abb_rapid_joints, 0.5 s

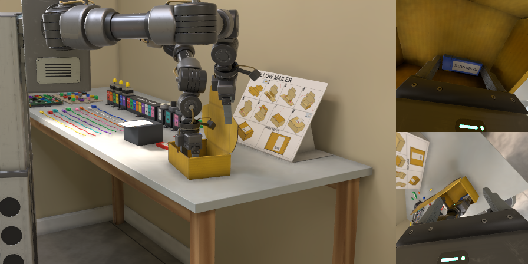R joints 95 41 -96 111 -60 1 -2, 536 -163 237, 17 41 -90, -25 -86 -44, 96. L joints 82 -6 -119 86 -61 -7 12, 442 -11 15, 0 0 -100, 17 -99 0, 94. Torso joints 848. Base. Camera 116 -1924 595, 18 96 -23, 98 -18 1
T_ROB_R: MoveAbsJ [94.9,41.0,-95.7,110.9,-60.1,1.0,-2.2], vmax, fine, tool0;
T_ROB_R: g_MoveTo 95.5;
T_ROB_L: MoveAbsJ [81.6,-5.8,-118.7,85.6,-61.5,-6.6,11.6], vmax, fine, tool0;
T_ROB_L: g_MoveTo 94.0;
Set_torso [848.0];
Set_base [0.0,0.0,0.0];

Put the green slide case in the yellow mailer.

T_ROB_L: MoveAbsJ [81.6,-5.4,-118.6,86.0,-61.5,-6.7,11.7], vmax, fine, tool0;
Set_base [0.2,0.0,0.0];
